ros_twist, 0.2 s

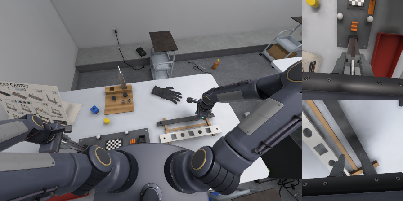R 361 -288 88, 0 0 -100, 97 -26 0, 36. L 171 400 194, 1 0 -100, -99 -17 -1, 29. Base. Head 0 58. Camera 40 0 786, 53 0 -85, 0 -100 0

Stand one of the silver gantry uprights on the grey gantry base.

right_twist: {linear: {x: 0.000, y: 0.000, z: 0.000}, angular: {x: 0.00, y: 0.00, z: 0.00}}
right_gripper: {position: 0.036}
left_twist: {linear: {x: 0.000, y: 0.000, z: 0.000}, angular: {x: 0.00, y: 0.00, z: 0.00}}
left_gripper: {position: 0.042}
cmd_vel: {linear: {x: 0.000, y: 0.000}, angular: {z: 0.00}}
head: {pan: 0.00, tilt: 0.00}
